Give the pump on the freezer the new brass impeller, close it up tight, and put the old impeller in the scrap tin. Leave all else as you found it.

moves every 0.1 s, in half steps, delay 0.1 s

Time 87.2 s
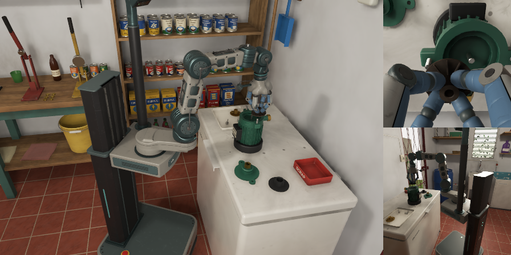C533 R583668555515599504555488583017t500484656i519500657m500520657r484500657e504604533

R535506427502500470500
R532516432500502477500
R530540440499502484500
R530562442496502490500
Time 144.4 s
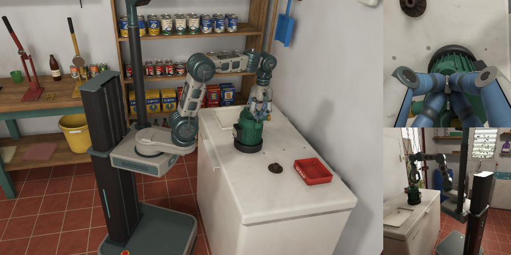C533 R579673552501600500431500572012t500486657i515500657m500518657r484500657e510606531

R500510500i487502493r513502493
R500512500i487502493r513502493
R500512500i487502493r513502493
R500512500i487502493r513502493
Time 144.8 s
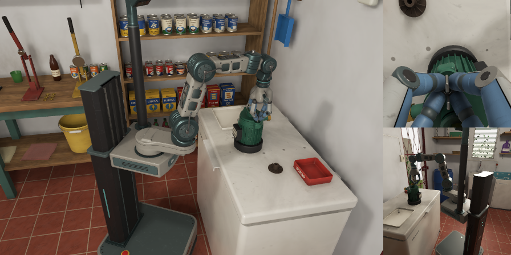C533 R579675552501600500431500572012t500486657i515500657m500518656r484500657e510606530

R500510500i487502493r513502493
Ri487502493r513502493
R499502501i487502493r513502493
Ri487502493r513502493
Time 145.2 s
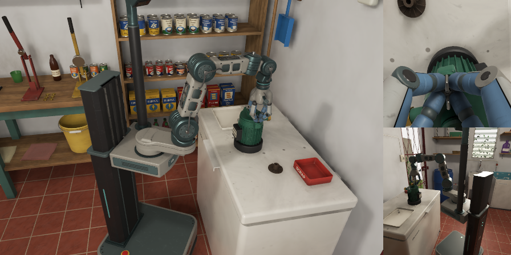C533 R579676552501600500431500572012t500486657i515500657m500517656r484500657e510606530

Ri487502493r513502493
R499500501500510500500i487502493r513502493
R499500501500550500500i487502493r513502493
R499500501500590500500i487502493r513502494
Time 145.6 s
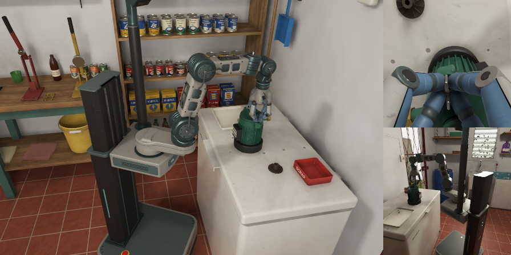C533 R579676552501600500443500582012t500486657i515500657m500517656r484500657e510606531

R499500501500608500500i487502493r513502494
R501500501500612500500i487502493r512502494
R501500501501612501500i487502493r513502494
R501500501501602501500i486502493r512502494
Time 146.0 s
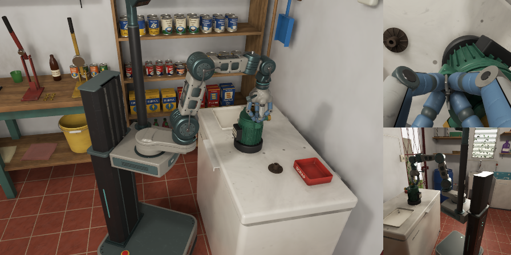C533 R579676552501600500521500598012t500486657i515500657m500517656r484500657e509605534

R501500501500562500500i486502493r512502494
R503500500500522500500i486502493r512502494
Ri486502493r512502494
Ri486502493r512502494
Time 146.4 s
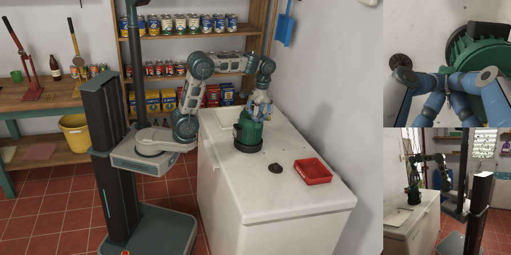C533 R579676552500600500547500588012t500486657i515500657m500517656r484500657e509605535

R503500500500500500500t500506497i490502495m500489494r509502495
R503500500500506500500t500502499i497500499m500497499r502500499
R503498500500510500500t500499500i501500500m500501500r499500500
R503498500500512500500t500497500i503500500m500503500r497500500
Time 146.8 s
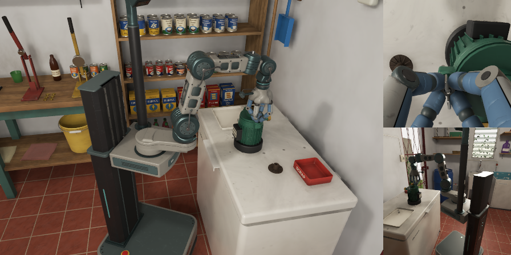C533 R579676552500600500551500586015t500485657i517500658m500518657r483500657e509605535

R503498500500510497500t500494500i506500500m500505500r495500500
R504494499497500489500t500480500i519500499m500520500r482500500
R507488499497488480500t500474500i524500499m500529500r479500501
R509484497497482475500t500482500i518500499m500520500r483500500
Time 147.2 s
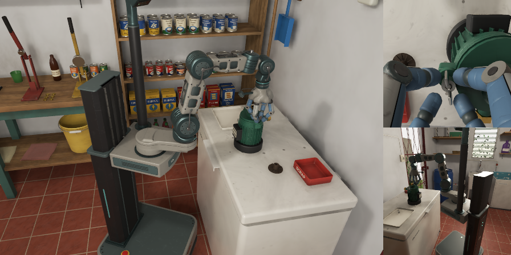C533 R580675552508600499551497586050t500466657i532500657m500535657r469500657e506605535

R510484496495480472500t500493500i508500500m500506500
R510484496493478473500r496500500
R513484502493482476500
R517490509496490484500
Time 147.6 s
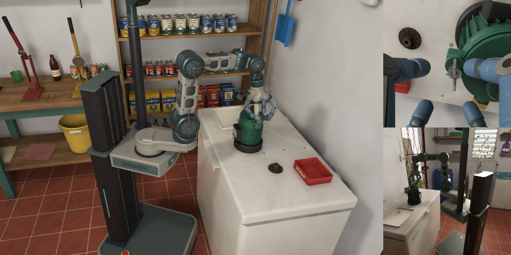C533 R583672551527596498537492593063t500459657i540500657m500542657r460500657e497603532

R524498516
R541502508
R551502489
R536500462
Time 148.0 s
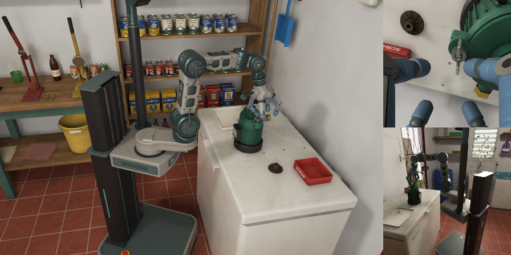C533 R591671552529596497535492593063t500459657i541500658m500541657r460500658e503604535

R508500445
R475500446
R451502464i498500500
R443502502
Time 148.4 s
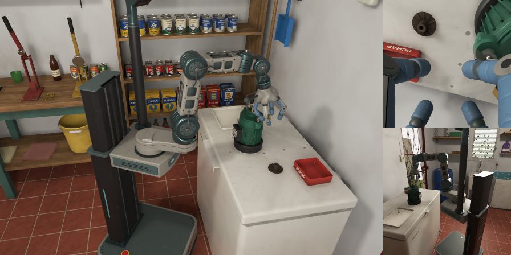C533 R588671543530595498535491593063t500459657i536500657m500541657r460500658e499603530

R453502535i504500501
R484502555i506500501
R515500555i507500501
R545500534i507500501
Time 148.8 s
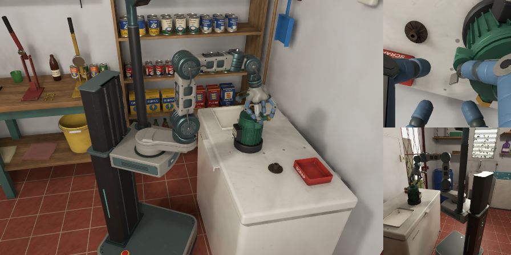C533 R584671552530595497535492593063t500459657i540500657m500541657r460500658e496603533

R558500505
R548502469
R523500447i497500500
R488500445i494500500
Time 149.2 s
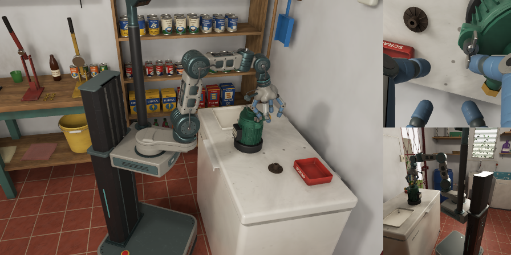C533 R593672549529596498535492593063t500459657i547500658m500541657r460500658e504604534

R458500454i493500499
R441502480i495500499
R445502518i502500501
R473502549i504500501
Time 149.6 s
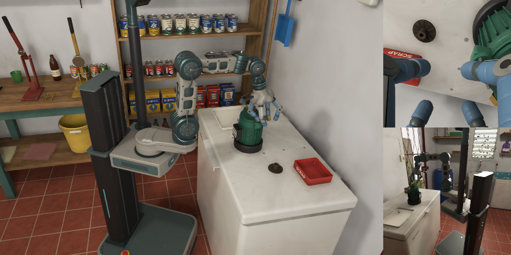C533 R584671545530595498535491593063t500459657i535500656m500541657r460500658e495603530

R505502559i506500502
R536502543i506500501
R555500519i505500501
R553502482
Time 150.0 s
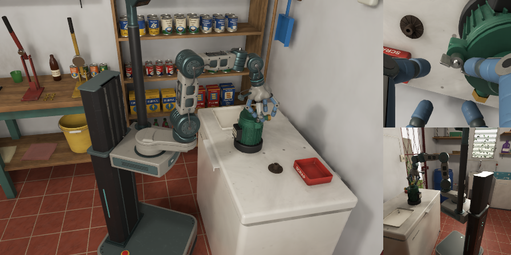C533 R589672554529596497535492593063t500459657i544500658m500541657r460500658e501604535

R536502454i498500500
R501500443i496500499
R471500447i494500499
R447500471i495500499
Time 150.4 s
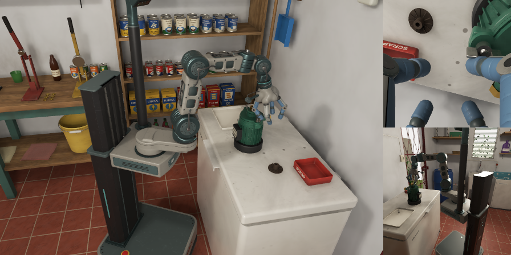C533 R591672545530595498535491593063t500459657i538500657m500541657r460500658e501604531

R441502505
R460502542i504500501
R489502558
R526502550i507500502
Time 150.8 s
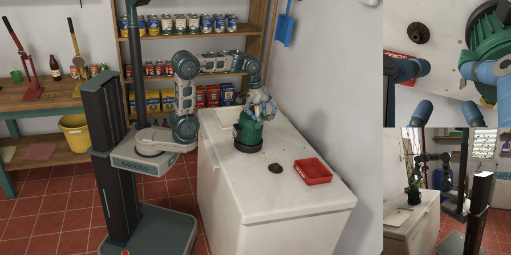C533 R583672550530595498535491593063t500459657i537500657m500541657r460500658e495603532

R551502529
R555502494i503500501
R544500462i499500500
R513500445i497500499
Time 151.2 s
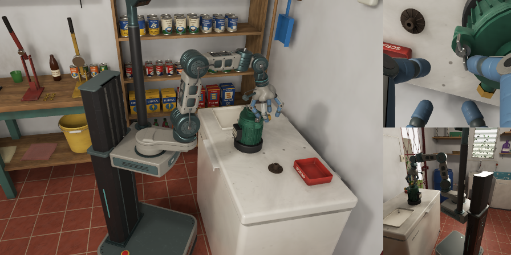C533 R592672551529596497535492593063t500459657i547500659m500541657r460500658e504604535

R482500445i494500499
R454500461i494500499
R441502488i498500500
R453504529
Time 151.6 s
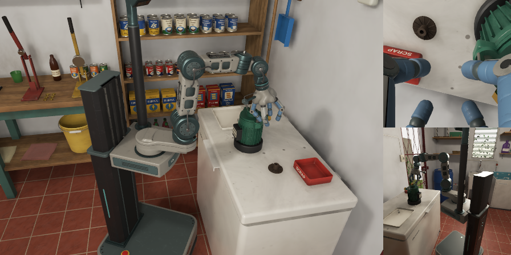C533 R586672543530595498536491593063t500459657i536500657m500541657r460500658e496603530

R478502552i504500501
R504502547i506500501
R518496533i507500501
R513480516501502501500
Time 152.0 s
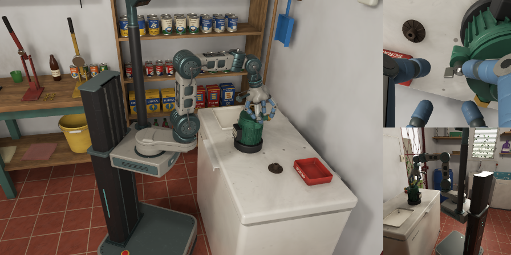C533 R584672552530596497535492593063t500459657i541500658m500541657r460500658e497603533

R500468506503506503500
R483472497508514506500
R473486495510522510500i498500500
R469496494511526511500
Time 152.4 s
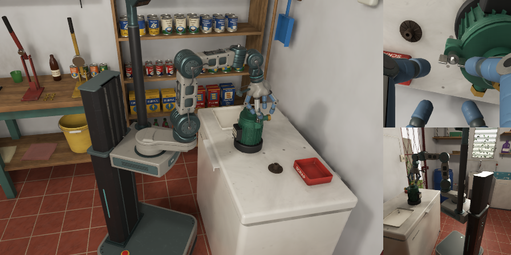C533 R582667552525597499544489589063t500459657i543500658m500541657r460500658e496603533

R470502498511522511500i498500500
R482502498507512507500
hold
hold
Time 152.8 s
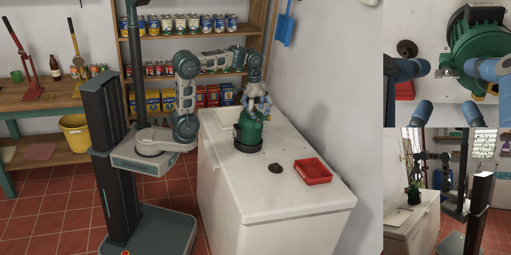C533 R577667552520598502554487583063t500459657i541500658m500541657r460500658e495603531

hold
R501506499499500504500t500505500i494500500m500496501r505500500
R503514500499498507500
R504518501498498510500t500505500i494500500m500496500r505500500
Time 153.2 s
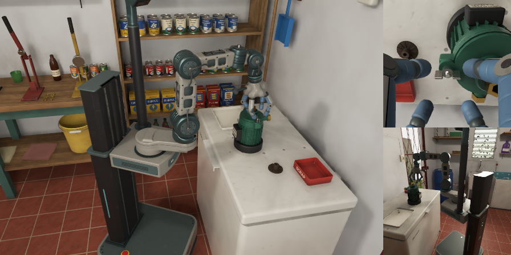C533 R578669552518598501554489584057t500463657i537500658m500539658r463500658e497603532

R504516499500498511500t500505500i494500500m500494500r505500500
R506514500498496513500t500505500i494500500m500494500r505500500
R506514500498496513500t500505500i494500500m500495500r505500500
R504514501498498513500t500505500i494500500m500495500r505500500
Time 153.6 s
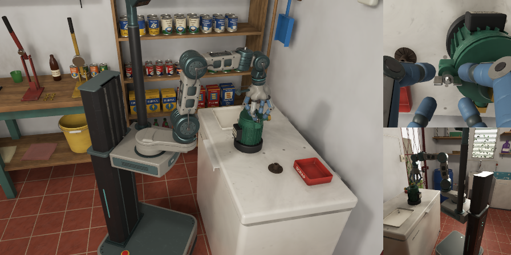C533 R579672552508600500552495585045t500469657i530500658m500533658r468500658e503604534

R503512500498498513500t500505500i494500500m500495500r505500500
R503510500498498510500t500505500i494500500m500495500r505500500
R503510500499498507500t500505500i494500500m500495500r505500500
R501508501t500505500i494500500m500495500r505500500
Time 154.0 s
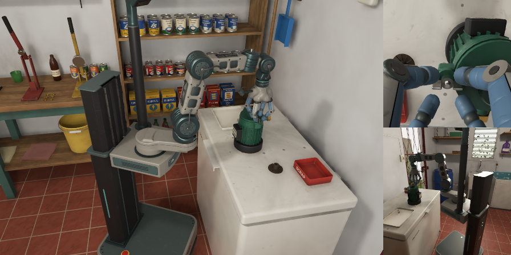C533 R579674552501600499551500586033t500475657i523500658m500527658r474500658e508605535

R500508500t500505500i494500500m500495500r505500500
Rt500505500i494500500m500495500r505500500
R500502500t500505500i494500500m500495500r505500500
Rt500505500i494500500m500495500r505500500
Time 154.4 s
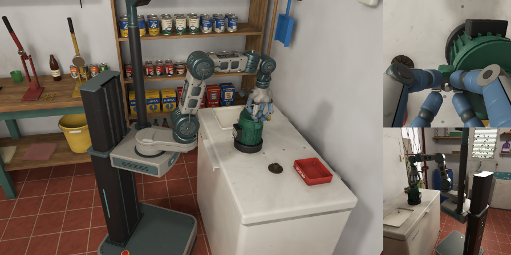C533 R579675552501600499551500586021t500481657i516500658m500521658r480500658e509605535

R500500500t500505500i494500500m500495500r505500500
Rt500505500i494500500m500494500r505500500
Rt500505500i499500499m500494500r505500500
Rt500501500i497500499m500499500r501500500
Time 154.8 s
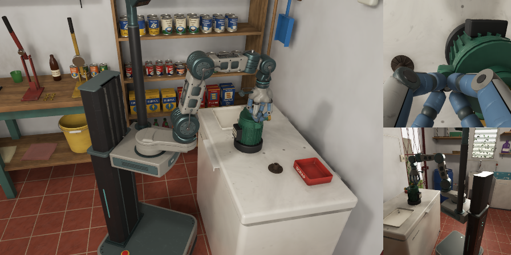C533 R579675552501600499551500586011t500487658i513500659m500516658r484500658e509605535

R500500500500506500500t500512493i478500487m500481489r519500489
R500500500500544500500t500524483i461500471m500464473r536500473
R500500500500584500500t500531476i453500456m500455459r545500459
R501498499500604500500t500528478m500457461
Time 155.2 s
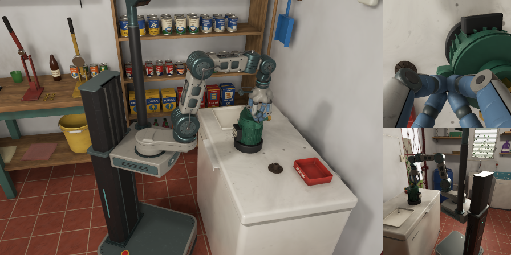C533 R579676552500600499575501566003t500491655i509500657m500513656r487500657e509605536

R501498499500608500500t500527480i456500458
R500498497500608500500t500526480i457500459m500458462
R500498497500608500500
R500498497500608500500
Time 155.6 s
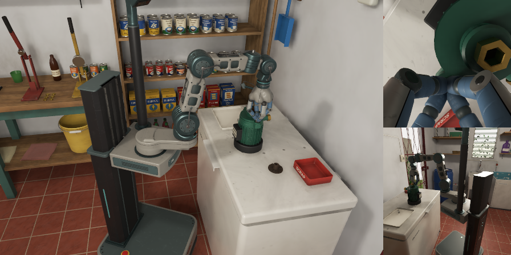C533 R579676553499600500600501493003t500491655i508500656m500513656r487500657e509605540

R500496497500608500500
R497496497500608500500
R497496497500608500500
R497496497500608500500
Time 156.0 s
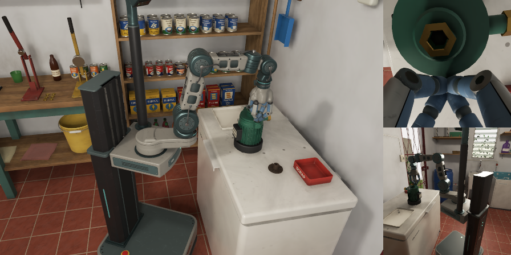C533 R579676553499600500565501424002t500491655i509500657m500512656r487500657e508605543

R497496497499608501500
R497496497499600501500
R496496499500588500500
R496498499499574499500
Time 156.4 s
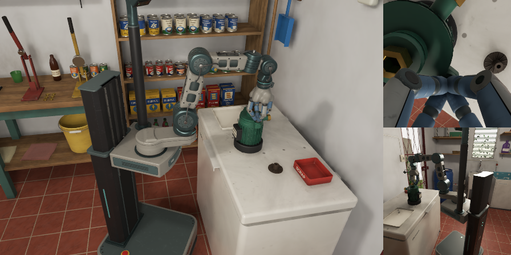C533 R580676552499600501500501400001t500491655i509500657m500512656r487500657e508605546

R496498499499560499500
R496498499499538501500t500525481m500460463r545500459
R496498499499520501500
hold
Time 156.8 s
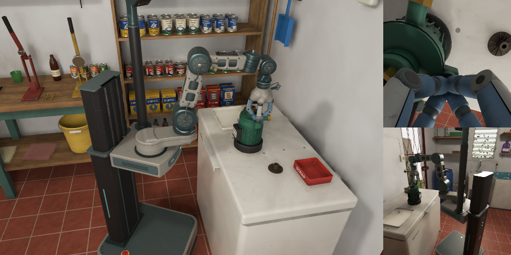C533 R579676552500600501475501403001t500491655i510500657m500511656r486500657e508605548

hold
R496496499t500519487i464500471m500468475r537500471
R496492499t500507496i486500492m500488493r514500492
R496478499t500499500i501500500m500501500r499500500
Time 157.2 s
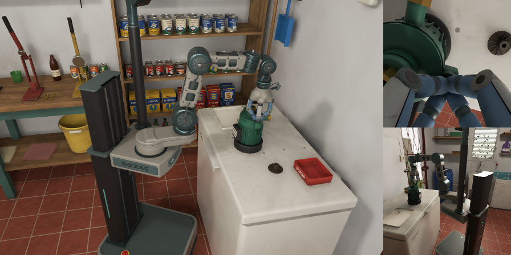C533 R579676552500600500475500403002t500491655i510500657m500512656r486500657e507605548

R496464499500506500500t500497500i503500500m500503500r497500500
R497454500t500495500i503500499m500505500r496500499
R496458501500502500500t500482502i518500498m500518501r485500499
R500468511500496500500t500480502i520500499m500518501r484500500
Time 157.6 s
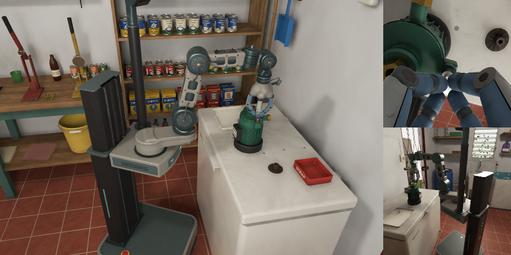C533 R579668552500600501473500404016t500483656i518500657m500518656r479500657e507605548

R498470518500488497500t500484502i516500500m500515501
R497478528501480493500
R495488538502474490500
R495494544499470487500
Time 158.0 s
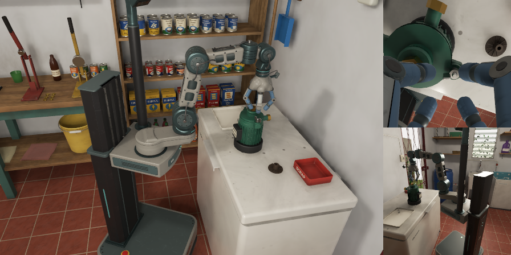C533 R579663558504600501486502401046t500468657i533500657m500533657r467500657e504604549

R494494545499470484500t500499500r499500500
R492494547499470484500
R492494544500468483500
R494496545500468483500
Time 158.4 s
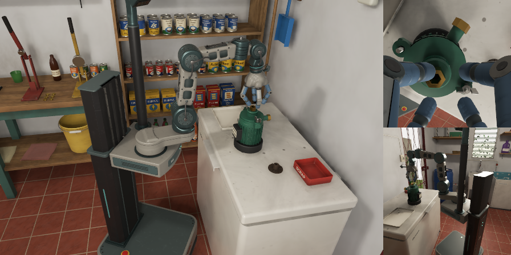C533 R578662568516599503509502400048t500467657i533500657m500533657r466500657e497603552

R494496545500470483500
R494500545499470484500
R494504545499468484500
R494508548497468486500
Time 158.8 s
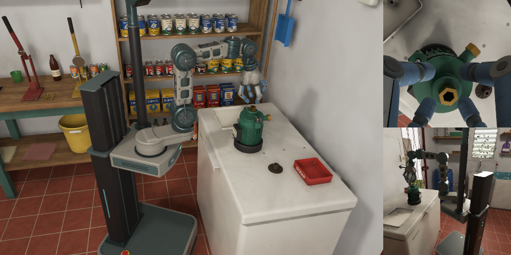C533 R576662578526596507532498405048t500467657i533500657m500533657r466500657e490603553

R495512547499468487500
R495516547497466491500
R495518547494466494500
R495518547494466494500
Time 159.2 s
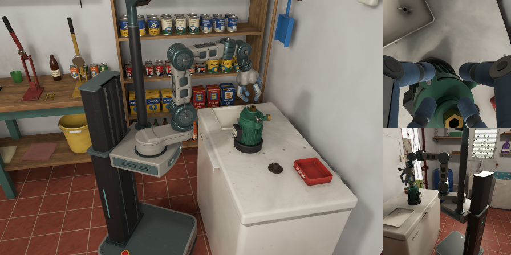C533 R575665588531594512554493416048t500467657i533500657m500533657r466500657e488603554

R494518548496466496500
R494522545494466497500
R497528545493466496500
R497532545493466496500
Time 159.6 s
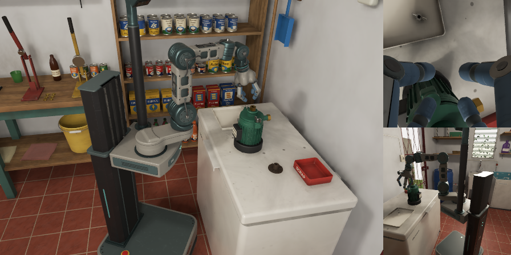C533 R574670598530594515573487433048t500467657i533500657m500533657r466500657e490603557

R495534541493466496500
R495536535493466496500
R495534535494466494500
R497532534494466494500
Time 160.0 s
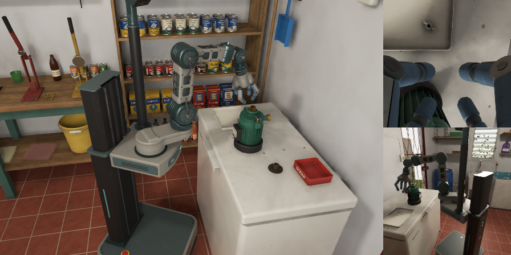C533 R573678607529594518587481455048t500467657i533500657m500533657r466500657e493603559

R497530531493466496500
R498528527492468497500
R498530524490468498500
R498532521490466498500
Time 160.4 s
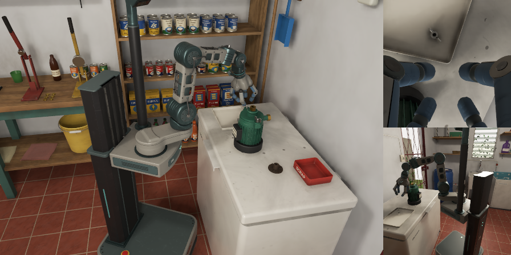C533 R573684613527595518595477479048t500467657i533500657m500533657r466500657e497604563

R500538520489466500500
R500544517489468503500
R498550518489468503500
R498552518489468503500
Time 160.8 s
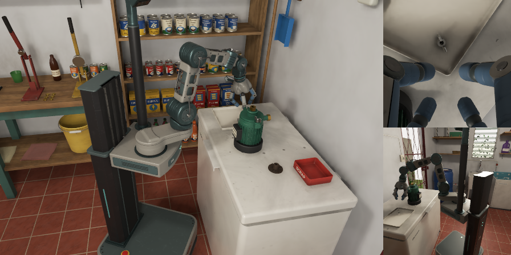C533 R572694617521596516597478505048t500467657i533500657m500533657r466500657e503606567

R498552518489468503500
R498552518489468503500
R500552517489468503500
R498548516490470501500
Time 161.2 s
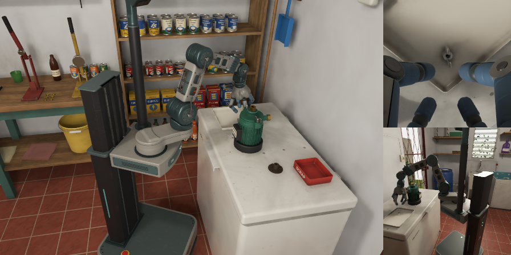C533 R572705621516598512593481530048t500467657i533500657m500533657r466500657e511609574

R498542513493474501500
R498530510496480501500
R501520507497486500500
R500510503
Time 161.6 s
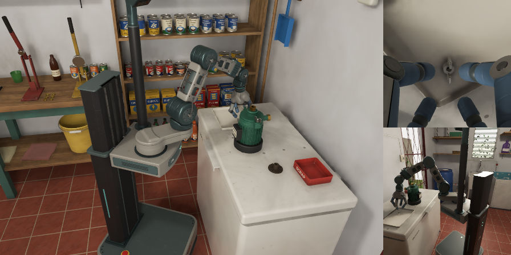C533 R572712623513599510588484545048t500467657i533500657m500533657r466500657e514612577

R499502501500498500500
hold
hold
R503516503497504506500t500505500i495500500m500495500r505500500
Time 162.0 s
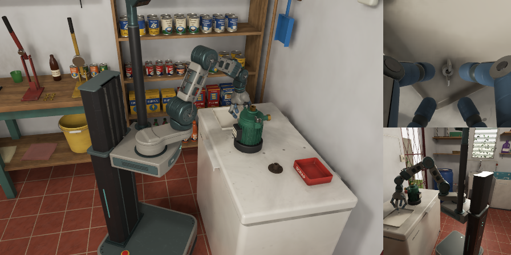C533 R572713624513599510587484546048t500467657i533500657m500533657r466500657e515612578

R504534504493506510500
R507540507490506513500t500505500i495500500
R507536507489506514500t500505500i495500500m500495500r505500500
R506530506490506513500t500505500i495500500m500495500
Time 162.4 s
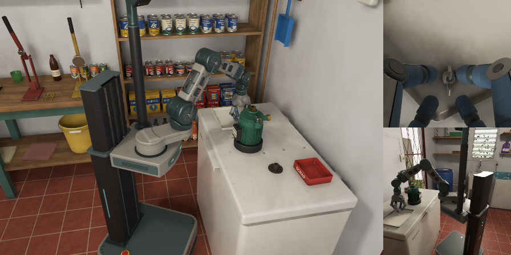C533 R573720625504600503590495543036t500473657i528500657m500528657r472500657e521619584

R504526507493504510500t500505500i495500500m500495500r504500500
R501518504t500505500i495500500m500495500r505500500
R501512501499502501500t500505500i495500500m500495500
Rt500505500i495500500m500495500r505500500
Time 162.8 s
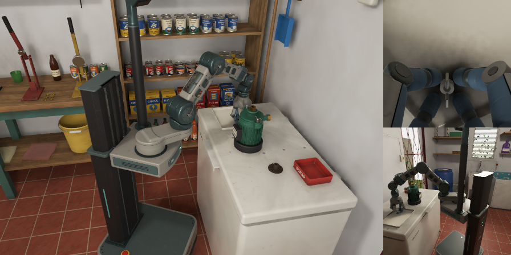C533 R573725626500600499591501541024t500479658i522500657m500522657r477500657e525623587

Rt500505500i495500500m500495500r505500500
Rt500505500i495500500m500495500r505500500
Rt500505500i495500500m500495500r505500500
Rt500500499i495500500m500500499r505500500
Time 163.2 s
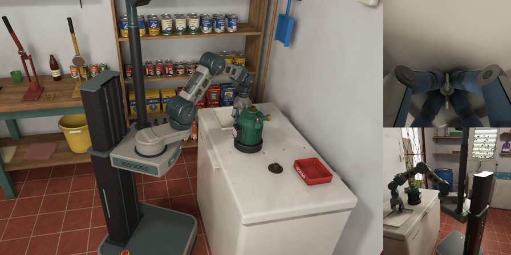C533 R573724626500600499591501541015t500484658i517500658m500518658r482500658e525623587

Rt500503498i497500498m500496498r503500498
Rt500507496i492500495m500490495r508500495
Rt500510495i487500492m500485492r513500492
R500498500t500510495i485500492m500484492r515500492
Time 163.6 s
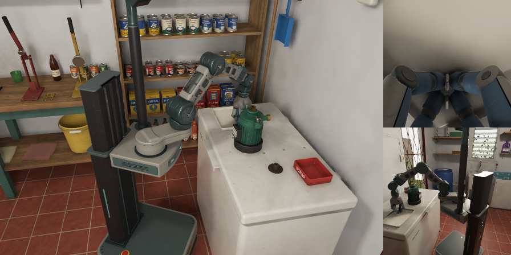C533 R573725626500600499591501541013t500485657i515500657m500517657r483500657e525623587

R500490500i486500493
R499476499501498499500
R499462496501494499500i487500493
R499454493501490499500
